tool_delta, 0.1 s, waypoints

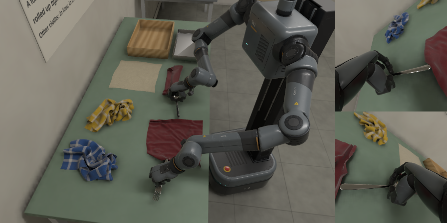R 53 935 948, 0 100 -1, -89 0 45, 0, tips 17 38 107, 24 52 108, 6 44 67, -13 42 59. L -22 938 485, -1 100 0, 99 1 12, 0, tips 17 -37 107, 24 -52 109, 6 -44 65, -13 -42 58. Base. Camera 963, 1 73 68, 100 -1 0

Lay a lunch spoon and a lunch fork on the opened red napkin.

R500500485500500498500t501502499i500498499m500500501r500500500 L494500484t502497498i500503498m500500501r500499501 B500500500
